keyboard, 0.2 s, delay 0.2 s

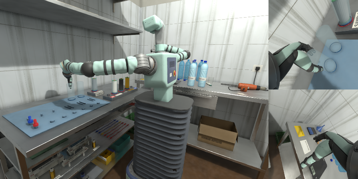R 245 79 1520, 0 100 1, 2 -1 100, 81, tips 13 -10 103, 18 89 104, 3 90 105. L -521 270 1034, 0 100 0, 47 0 -88, 50, tips 13 -7 105, 20 -70 106, 5 -70 105. Base. Camera 393, 1 26 97, 100 -3 0

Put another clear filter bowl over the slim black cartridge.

L> d1 r23 w1 x15
